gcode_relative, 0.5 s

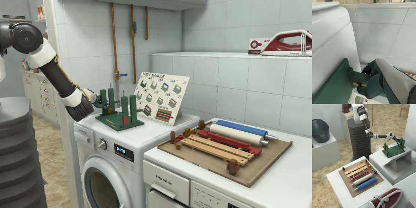R 498 -563 910, 15 -80 -58, 99 16 4, 29, tips 15 23 125, 21 67 125, 4 66 125, -13 61 121, -28 65 110. Base. Camera -912 -202 1306, 86 -44 -26, -46 -89 -2

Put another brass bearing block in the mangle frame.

G91 G1 X0.0 Y0.0 Z0.0 A0.0 B0.0 C0.0 S47.1
M100 (thumb) 0.1 -6.2 -0.1
M100 (index) 0.0 7.8 0.0
M100 (middle) -0.1 9.3 0.0
M100 (ring) 0.0 14.3 0.1
M100 (little) -0.1 11.4 -0.4
